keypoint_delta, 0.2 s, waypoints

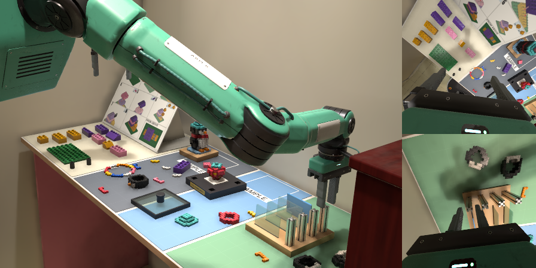R 330 604 1211, 0 100 0, -80 0 -60, 30. L -289 418 1750, 0 100 0, 95 0 -30, 110. Base. Camera 709, 1 34 94, 100 -2 0

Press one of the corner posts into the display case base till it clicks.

R498518501500501499500501499 L500500500 B500500500
